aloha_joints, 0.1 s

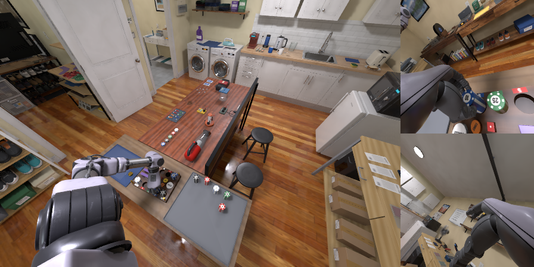R joints -52 32 129 -120 -32 141, 317 -250 429, 88 0 -47, 47 0 88, 96, tips 15 -12 123, 26 105 124, 5 106 125, -16 106 122, -40 102 103. L joints -33 52 87 85 -79 -135, 108 500 104, 0 0 -100, 49 87 0, 32, tips 15 -23 124, 23 -70 125, 5 -69 125, -12 -43 56, -28 -40 50. Torso joints 787. Base. Head 59 48. Camera 200 68 998, 34 57 -75, 86 -51 0
[-0.577, 0.912, 1.527, 1.479, -1.378, -2.349, 0.33, 0.015, -0.023, 0.124, 0.023, -0.070, 0.125, 0.005, -0.069, 0.125, -0.012, -0.043, 0.056, -0.028, -0.040, 0.050, -0.906, 0.552, 2.252, -2.099, -0.560, 2.467, 1.00, 0.015, -0.012, 0.123, 0.026, 0.105, 0.124, 0.005, 0.106, 0.125, -0.016, 0.106, 0.122, -0.040, 0.102, 0.103, 0.787, 0.000, 0.000, 0.000, 1.034, 0.841]

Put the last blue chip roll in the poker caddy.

[-0.571, 0.906, 1.523, 1.473, -1.383, -2.349, 0.18, 0.016, -0.040, 0.120, 0.022, -0.063, 0.123, 0.005, -0.060, 0.122, -0.012, -0.043, 0.056, -0.027, -0.039, 0.051, -0.906, 0.552, 2.252, -2.099, -0.560, 2.467, 1.00, 0.015, -0.012, 0.123, 0.026, 0.105, 0.124, 0.005, 0.106, 0.125, -0.016, 0.106, 0.122, -0.040, 0.102, 0.103, 0.787, 0.000, 0.000, 0.000, 1.031, 0.841]
